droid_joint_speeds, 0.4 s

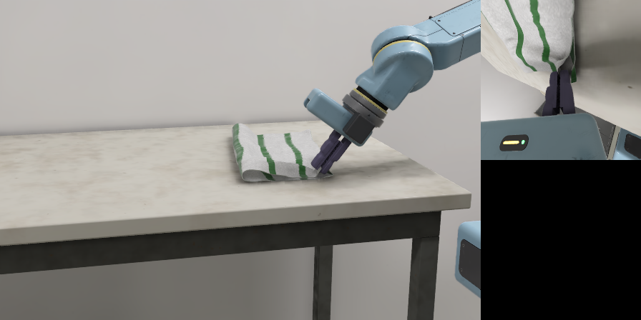R joints 25 76 77 126 -115 44 -73, 447 289 872, 10 58 -81, -13 -80 -59, 2. Torso joints 525. Camera -650 718 1188, 93 -25 -26, -26 -97 1

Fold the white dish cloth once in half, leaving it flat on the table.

[0.02, -0.01, 0.01, 0.03, -0.01, 0.00, 0.02, 1.00, 0.000]
